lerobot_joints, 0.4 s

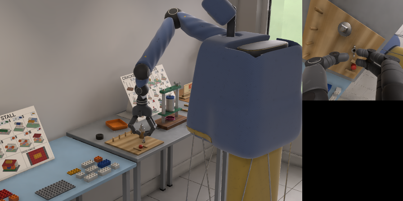R joints 106 -1 -120 117 -56 2 -10, 513 148 798, -1 -1 -100, -82 -57 1, 17, tips 0 -21 159, 15 19 160, -15 19 160. Torso joints 651. Base. Camera -1339 1729 1815, 71 -63 -32, -66 -75 0
{"j1.pos": 106.1, "j2.pos": -1.1, "j3.pos": -119.9, "j4.pos": 117.2, "j5.pos": -56.4, "j6.pos": 2.0, "j7.pos": -10.3, "grip.pos": 11, "thumb_x.pos": 0.0, "thumb_y.pos": -20.7, "thumb_z.pos": 158.6, "index_x.pos": 15.2, "index_y.pos": 18.5, "index_z.pos": 160.2, "middle_x.pos": -15.2, "middle_y.pos": 19.0, "middle_z.pos": 159.9, "t1.pos": 650.7, "forward.pos": 0.0, "left.pos": 0.0, "turn_left.pos": 0.0}

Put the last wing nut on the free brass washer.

{"j1.pos": 105.5, "j2.pos": -1.1, "j3.pos": -120.1, "j4.pos": 117.1, "j5.pos": -56.2, "j6.pos": 1.1, "j7.pos": -10.4, "grip.pos": 11, "thumb_x.pos": 0.0, "thumb_y.pos": -21.2, "thumb_z.pos": 158.6, "index_x.pos": 15.2, "index_y.pos": 18.8, "index_z.pos": 159.6, "middle_x.pos": -15.2, "middle_y.pos": 19.1, "middle_z.pos": 159.9, "t1.pos": 650.6, "forward.pos": 0.0, "left.pos": 0.0, "turn_left.pos": 0.0}
